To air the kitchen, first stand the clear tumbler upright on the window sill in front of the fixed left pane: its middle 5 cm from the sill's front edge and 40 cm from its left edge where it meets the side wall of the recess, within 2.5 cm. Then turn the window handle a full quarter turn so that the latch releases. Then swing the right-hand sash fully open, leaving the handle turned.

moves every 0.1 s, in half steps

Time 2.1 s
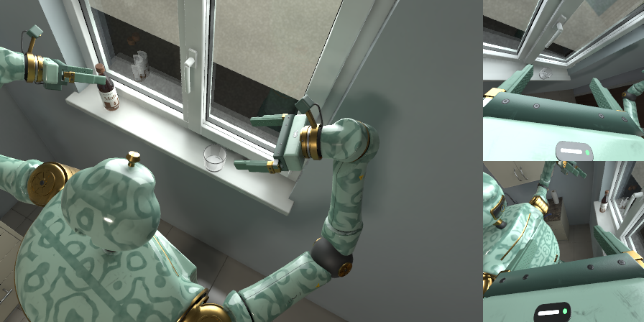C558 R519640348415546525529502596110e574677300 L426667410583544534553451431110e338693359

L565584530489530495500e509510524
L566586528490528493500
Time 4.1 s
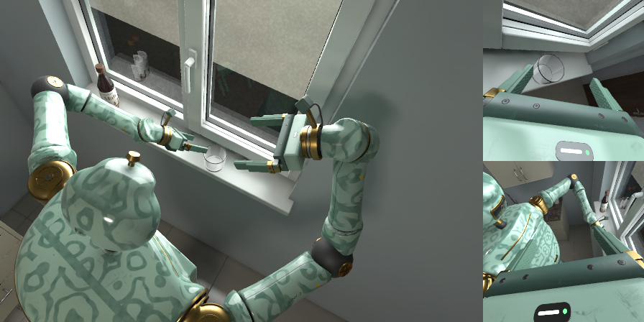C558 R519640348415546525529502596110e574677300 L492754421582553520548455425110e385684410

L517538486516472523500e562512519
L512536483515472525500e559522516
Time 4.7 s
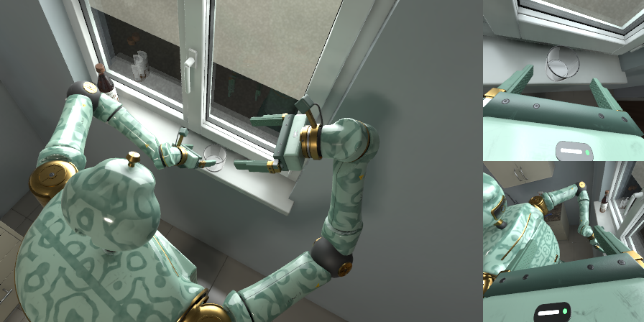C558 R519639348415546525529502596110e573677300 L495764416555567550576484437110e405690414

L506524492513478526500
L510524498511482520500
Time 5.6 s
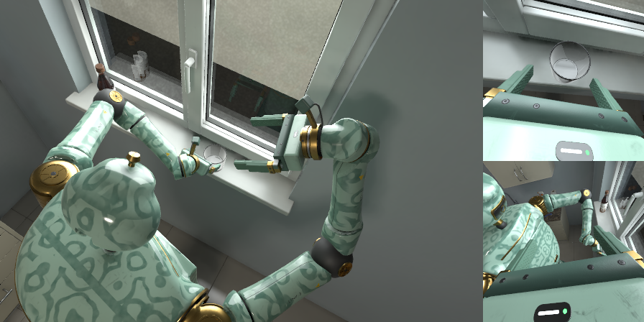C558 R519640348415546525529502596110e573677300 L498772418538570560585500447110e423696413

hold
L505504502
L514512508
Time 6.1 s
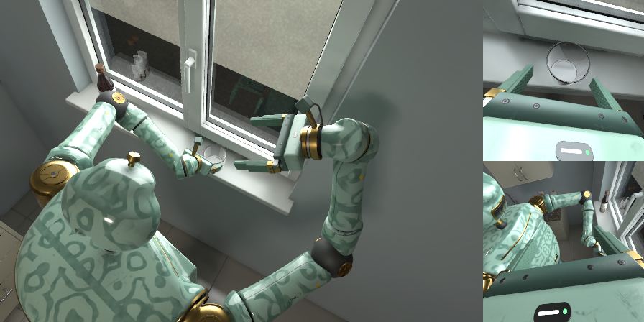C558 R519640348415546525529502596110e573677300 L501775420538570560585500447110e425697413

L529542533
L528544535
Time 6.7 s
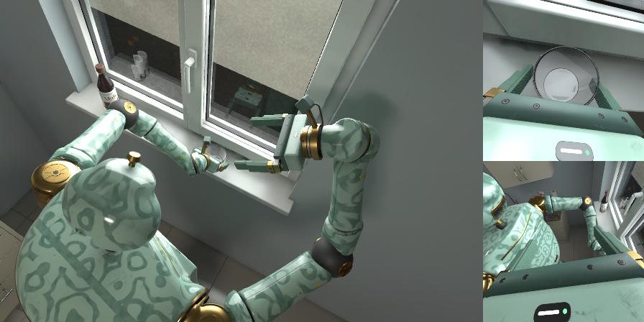C558 R519640348415546525529502596110e573677300 L508786429538570560585500447110e431703410

L503502503
hold
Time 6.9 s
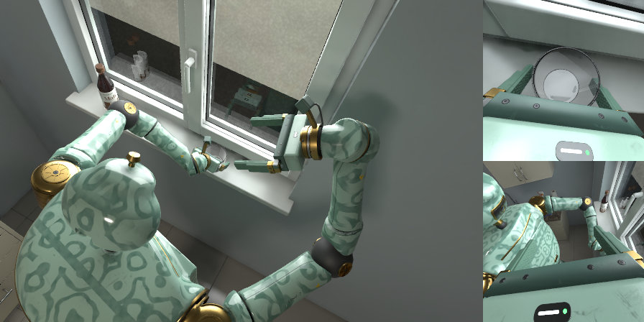C558 R519640348415546525529502596110e573677300 L508786429538570560585500447110e432703410

hold
L498500499502500501477
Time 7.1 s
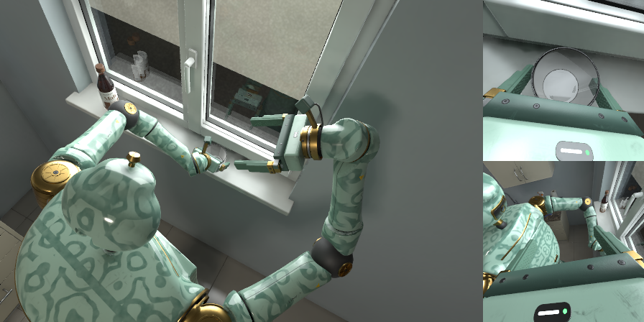C558 R519640348415546525529502596110e573677300 L509786429538570560585500447110e432703410

hold
hold
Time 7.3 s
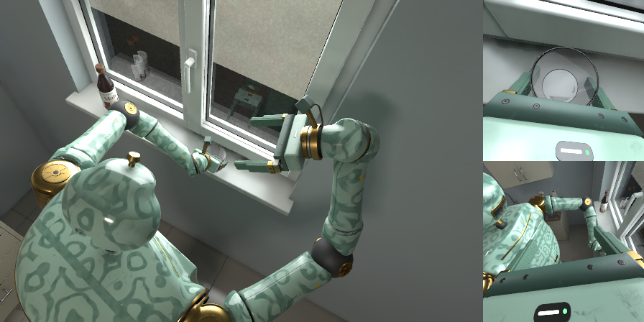C558 R519640348415546525529502596110e573677300 L509786429538570561585500447091e432703410

hold
L498498499500500500500
L499488497
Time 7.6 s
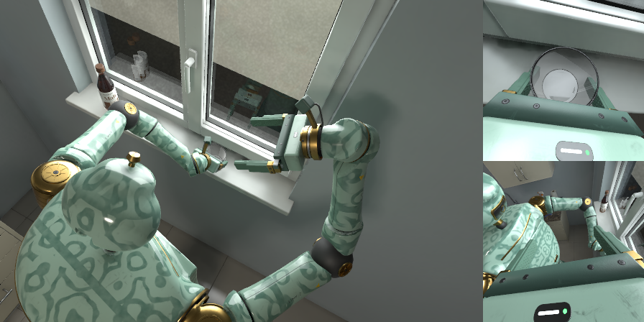C558 R519640348415546525529502596110e573677300 L508786429538570561585500447091e432703410

L499476497e498480505
L499466497e499474506
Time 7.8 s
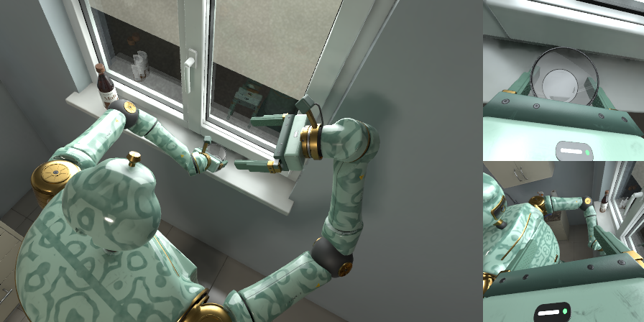C558 R519640348415546525529502596110e573677300 L508784429538570561585500447091e432702410

L498468495
L498478495
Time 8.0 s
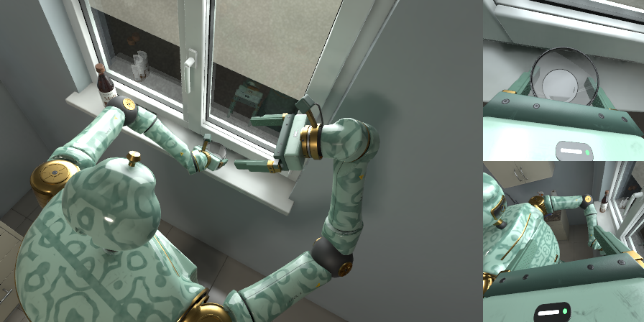C558 R519640348415546525529502596110e573677300 L508781429538570561585500447091e431699411

hold
hold
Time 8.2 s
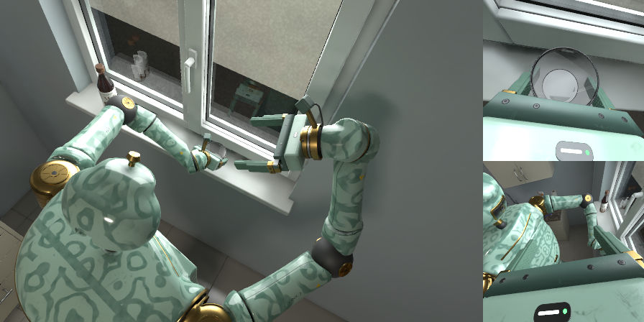C558 R519640348415546525529502596110e574677300 L508780428538570561585500447091e431699411

hold
L489496504
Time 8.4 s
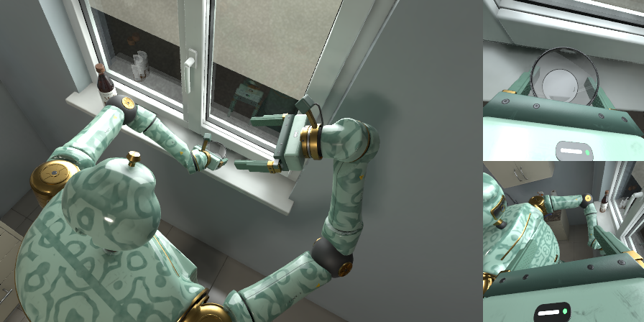C558 R519640348415546525529502596110e574677300 L508780429538570561585500447091e431699411

L475496511
L452494524500498500500
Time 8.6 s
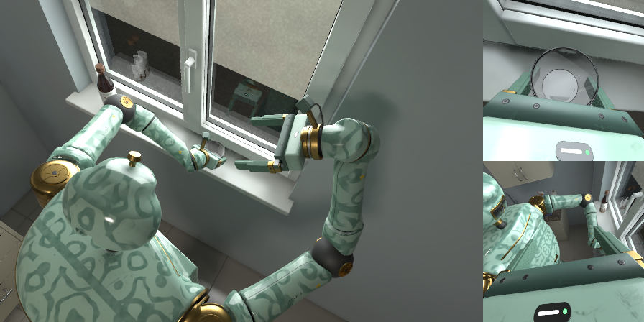C558 R519640348415546525529502596110e574677300 L506780430538570561585500447091e429698412

L430494532500496500500
L413494542500496500500
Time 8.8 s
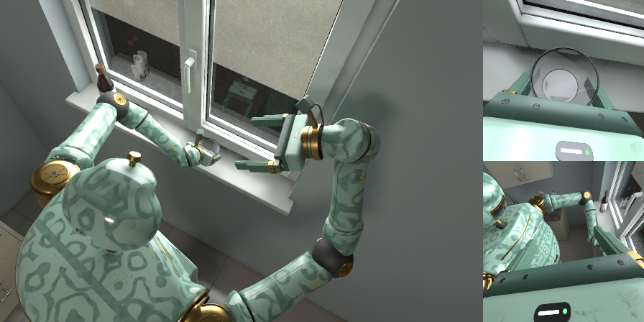C558 R519640348415546525529502596110e574677300 L499780433537570561585500448091e422697413

L401496547500496500500e405498505
L398496550500496500500e397496499
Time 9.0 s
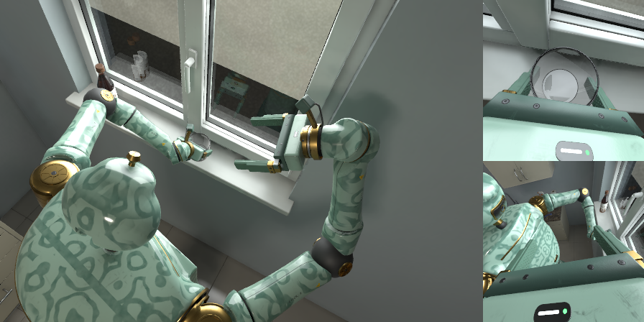C558 R519640348415546525529502596110e574677300 L492779437537570561586500449091e412696414

L396496549500496500500
L398496550500494500500
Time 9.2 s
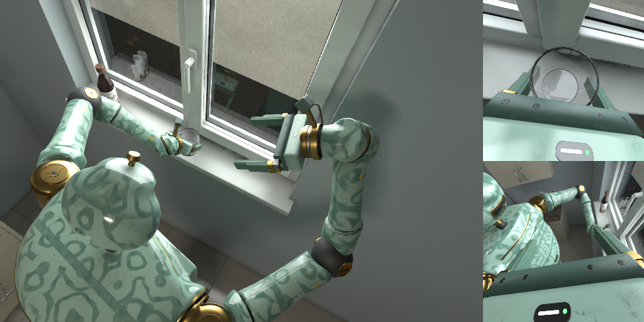C558 R519640348415546525529502596110e574677300 L478779444536570562587500450091e402695413

L401498549
L401498549502496501500e418498478
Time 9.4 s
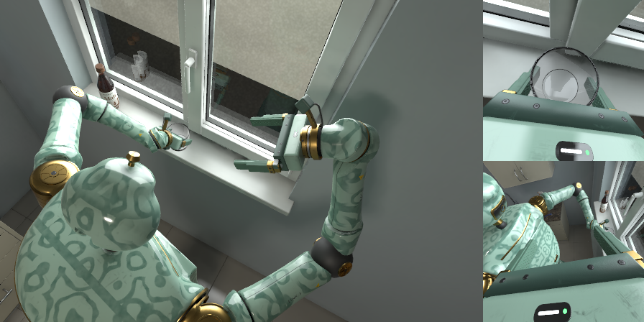C558 R519640348415546525529502596110e574677300 L468779450535570562588500452091e393694412

L399498548502494501500
L400500546
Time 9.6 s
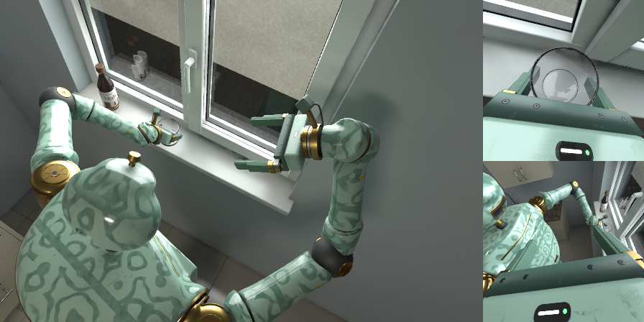C558 R519640348415546525529502596110e573677300 L457779455533570563589500454091e384694409

L410500543500496500500
L423506538500496500500
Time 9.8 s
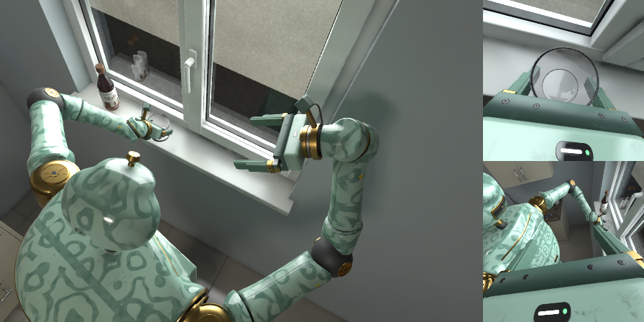C558 R519639348415546525529502596110e573677300 L449780459533570564589500454091e378693406

L438512531502496501500
L459518518
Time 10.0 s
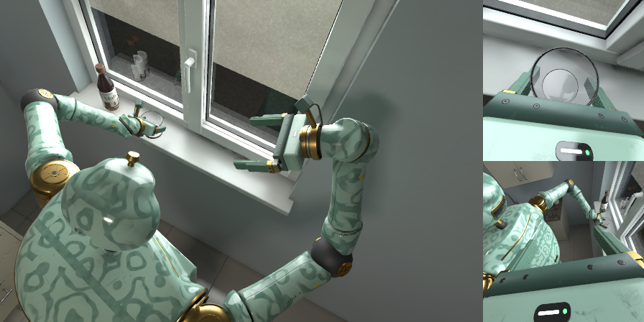C558 R519640348415546525529502596110e573677300 L440781464532570564590500456091e376693405

L475520511500498500500
L489520504
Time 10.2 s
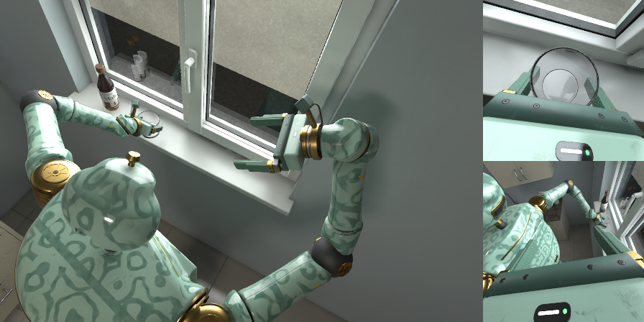C558 R519640348415546525529502596110e573677300 L438784465531570564590500456091e375694405

L496518498
L500512496
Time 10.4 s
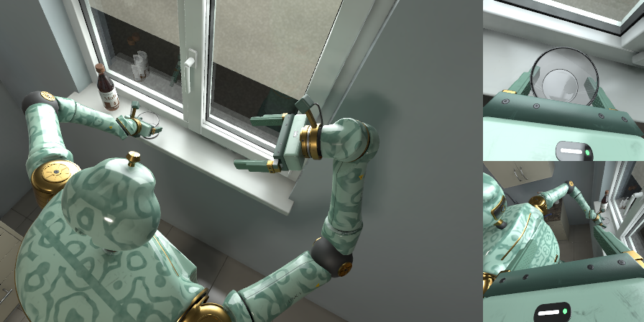C558 R519640348415546525529502596110e573677300 L437786465531570564590500456091e376695405

L501504498
hold
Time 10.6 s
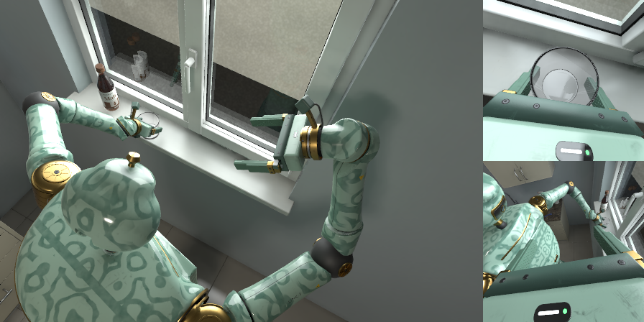C558 R519639348415546525529502596110e573677300 L437786465531570565590500456091e376696405

L499506497
hold
hold
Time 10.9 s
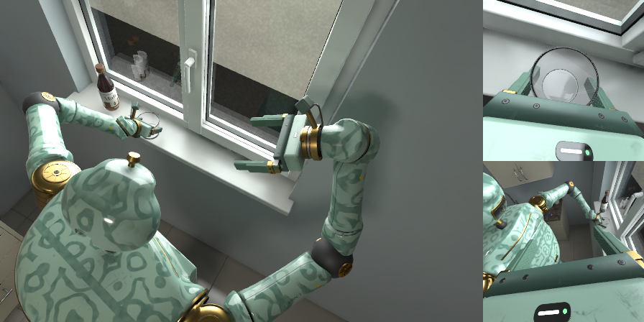C558 R519640348415546525529502596110e573677300 L437786465531569565590500456091e376696405

L499506497500500500519
L499504497
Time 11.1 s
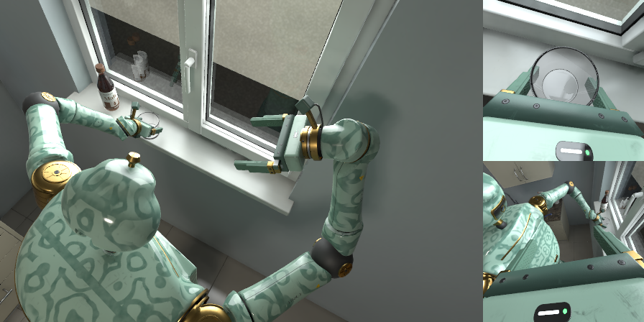C558 R519640348415546525529502596110e573677300 L437787465531570565590500457109e376696405

L502498501
hold
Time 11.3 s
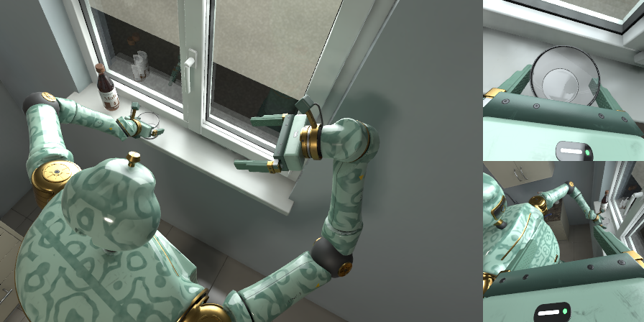C558 R519640348415546525529502596110e573677300 L437787465531570565590500457110e376696405

L501496498
L500494496
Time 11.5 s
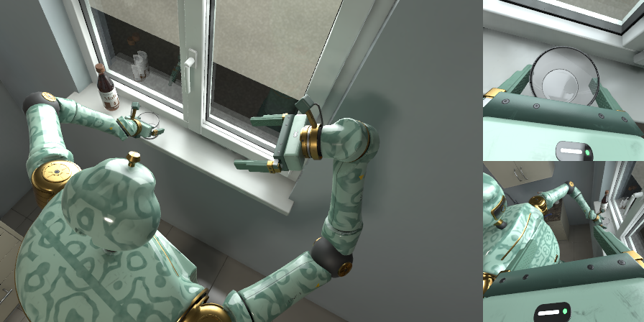C558 R519640348415546525529502596110e573677300 L437787465531569565590500456110e376696405

L497490492
L493484486
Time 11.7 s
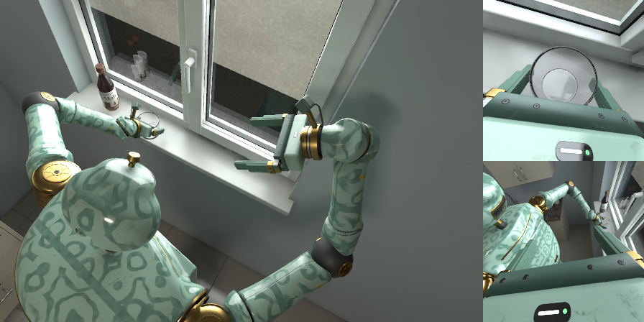C558 R519640348415546525529502596110e573677300 L437786465531569565590500456110e376695405

L486470474
L484456464
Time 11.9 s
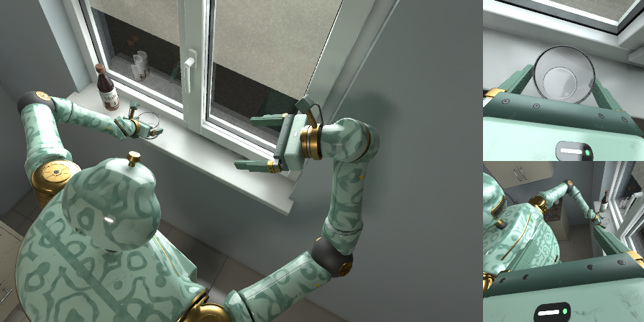C558 R519640348415546525529502596110e573677300 L436783462531569565590500456110e372694403

L482442457
L488432453500500500487
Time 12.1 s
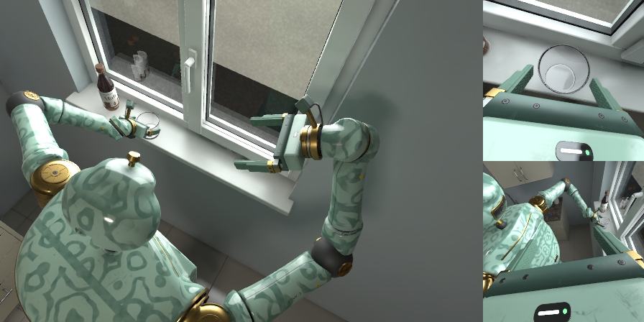C558 R519640348415546525529502596110e573677300 L434777458531569565590500457110e367691400

L504422458
L523416469501500498481
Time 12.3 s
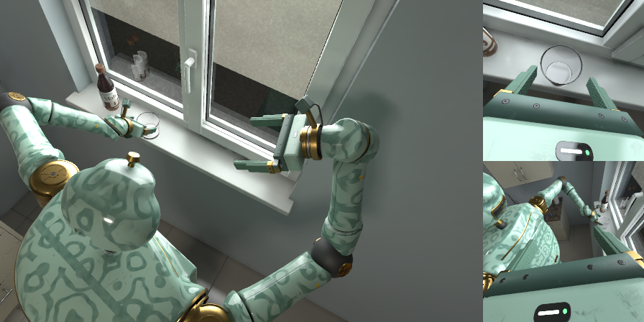C558 R519639348415546525529502596110e573677300 L434769453531569565590500457097e362689396

L541408477503500499500
L554404483504500500485
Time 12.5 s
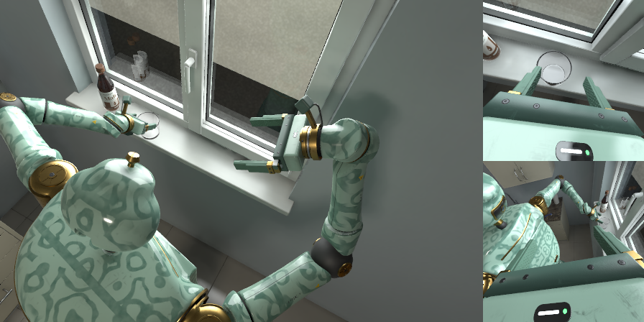C558 R519640348415546525529502596110e573677300 L438759451531568566590500457082e359687394

L560402484505500498500
L562400484505500498485
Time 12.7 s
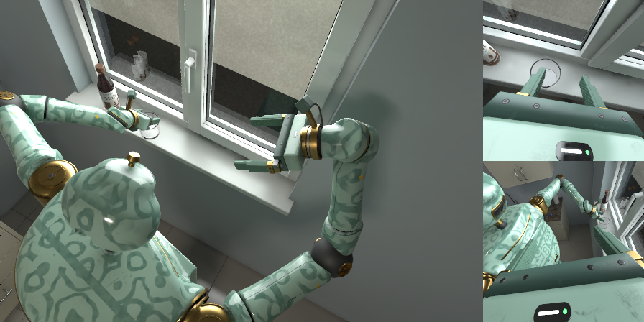C558 R519640348415546525529502596110e573677300 L444748449532567567590501457067e360686395

L560400484506500496500
L561398482506502496494
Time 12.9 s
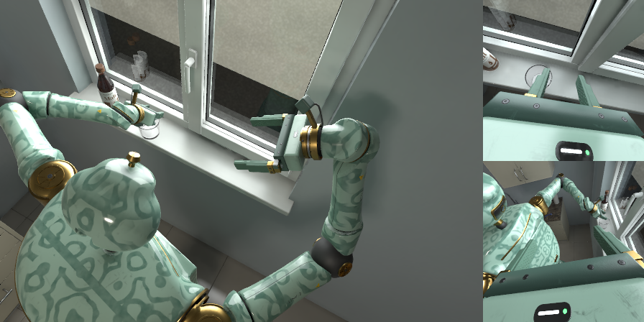C558 R519640348415546525529502596110e573677300 L450738447532565569590501457052e363685397

L559400481506502496500
L559400481506500496500
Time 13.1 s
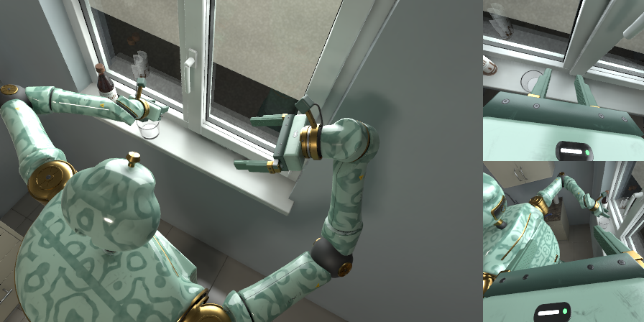C558 R519640348415546525529502596110e573677300 L456727445534563570590501456046e366683399

L561398482506500496500e548466531
L559400481509500495500e548458529
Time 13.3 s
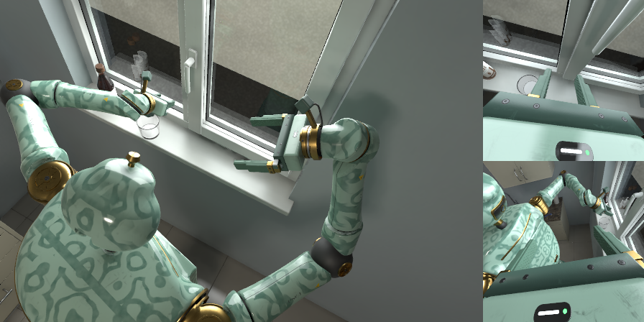C558 R519640348415546525529502596110e573677300 L462717443534561571590501456046e371680403

L552410482e550462525
L545422483506500496500e544468520
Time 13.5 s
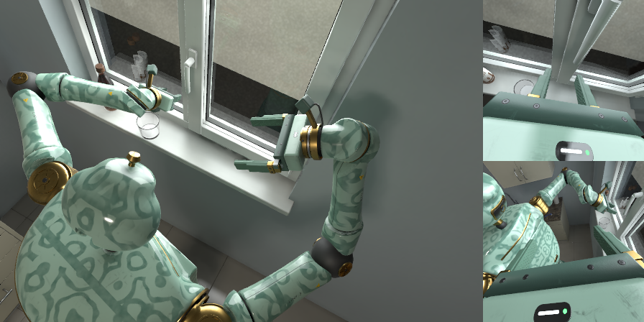C558 R519640348415546525529502596110e573677300 L468707441535559573590501456046e376675406

L532446488504500495500
L520466494
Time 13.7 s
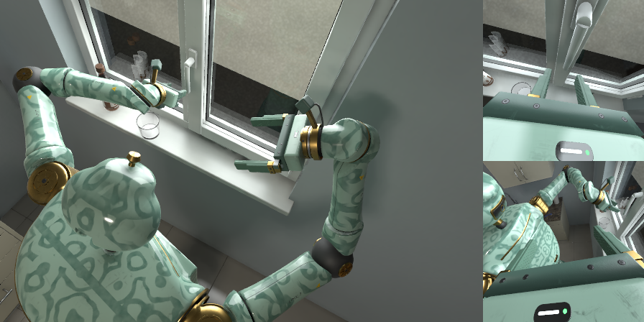C558 R519640348415546525529502596110e574677300 L472701440536557574590500456046e380673407

L508484497
L503494499
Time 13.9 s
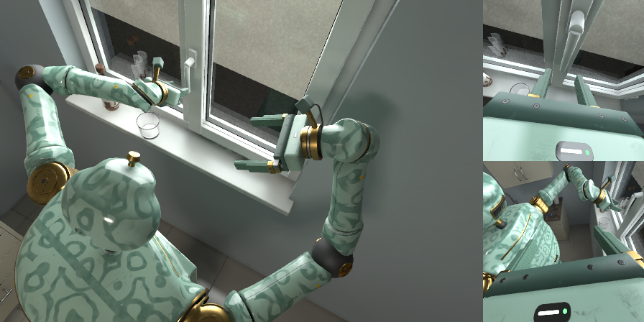C558 R519640348415546525529502596110e574677300 L473699439536557574590500456046e381672407

hold
hold
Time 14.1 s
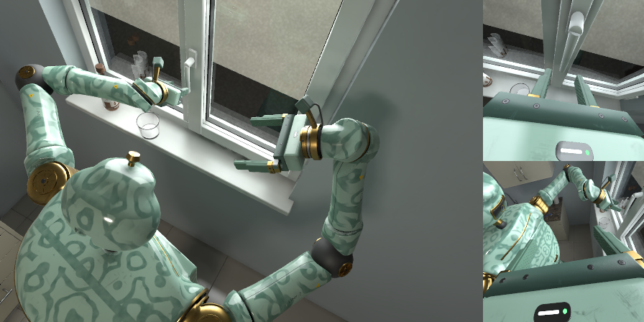C558 R519640348415546525529502596110e574677300 L473699439536557574590500456046e381672408

L502504505
L505510513502500501496
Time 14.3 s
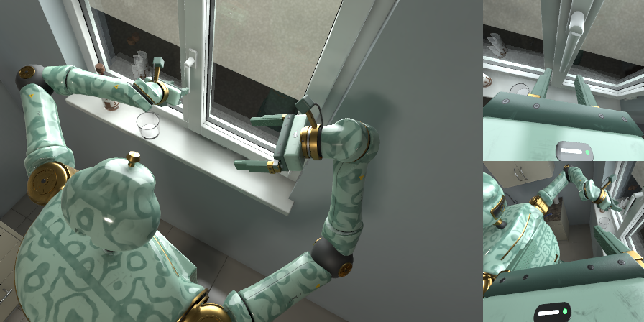C558 R519640348415546525529502596110e574677300 L473699440536557574590500456046e381672408

L512520527
L517530539
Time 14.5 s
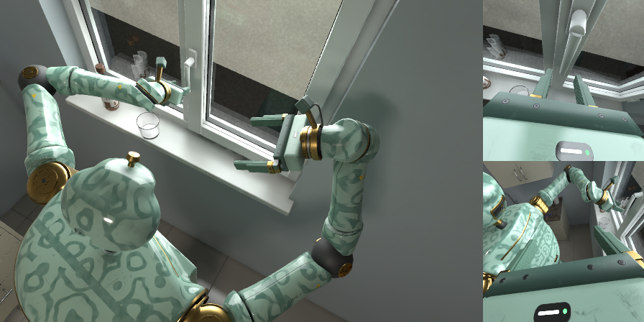C558 R519640348415546525529502596110e574677300 L475702444536556574590500456042e382673408

L521534545
L520536547
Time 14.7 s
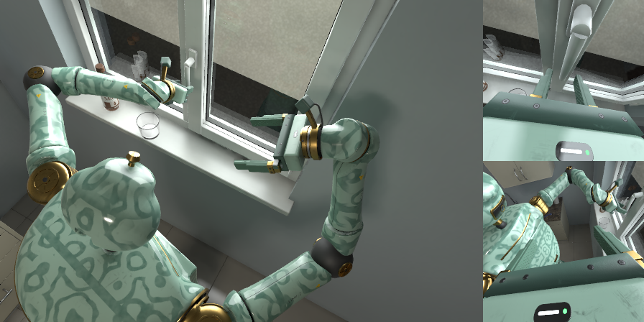C558 R519640348415546525529502596110e574677300 L477705447536556574590501456042e384674409

R498498505497500503500 L517530539
R496496514491498505500 L514520528501500498460
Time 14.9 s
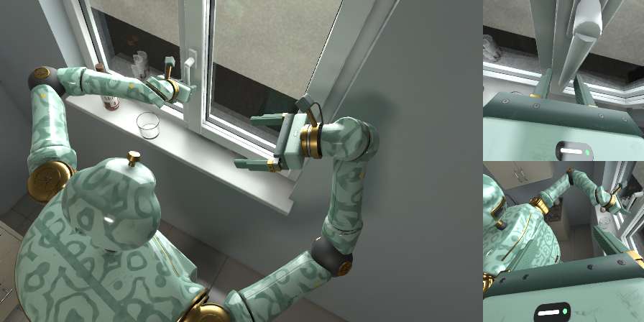C558 R519639349414545524529504596110e573677300 L479709453536557574590500456036e386675410

R491494529484498506500 L508512517501500498460
R487494543478500510496 L503506508500500500479
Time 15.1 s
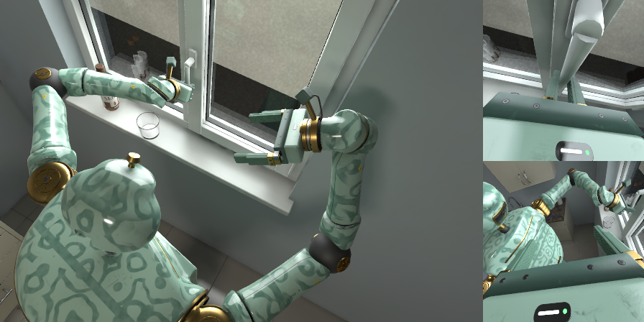C558 R518639352413545520528511595110e572675302 L480709453536556574590500456016e387676410

R484492559472502514500 L499506511
R485492570467504514493
